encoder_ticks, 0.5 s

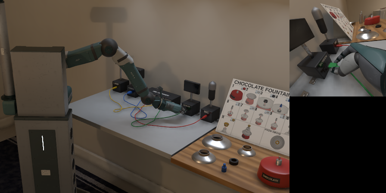R joints 85 63 87 -34 69, 166 -731 39, 62 -56 -55, -68 -74 0, 10, tips 15 26 124, 16 56 126, 6 45 63. Torso joints 602. Base. Camera -1898 -507 946, 93 0 -37, 0 -100 1
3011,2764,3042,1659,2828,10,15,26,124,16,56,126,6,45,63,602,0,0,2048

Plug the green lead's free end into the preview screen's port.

3007,2772,3028,1659,2820,0,16,36,122,17,48,123,6,45,63,602,0,0,2048
